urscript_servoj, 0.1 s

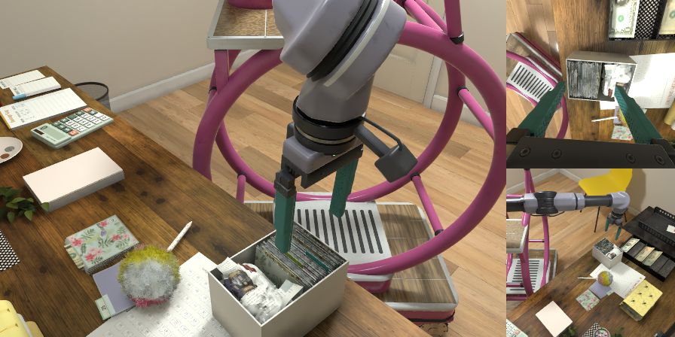R joints -84 81 53 31 -85 104 127, 143 687 193, 3 -11 -99, 77 64 -5, 80. Camera 195 1078 560, 4 -81 -59, -100 -3 -1
servoj([-1.4700, 1.4180, 0.9239, 0.5495, -1.4904, 1.8124, 2.2130])
rq_move(0)

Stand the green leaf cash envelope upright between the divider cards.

servoj([-1.4926, 1.3853, 0.8952, 0.4997, -1.4813, 1.8847, 2.1512])
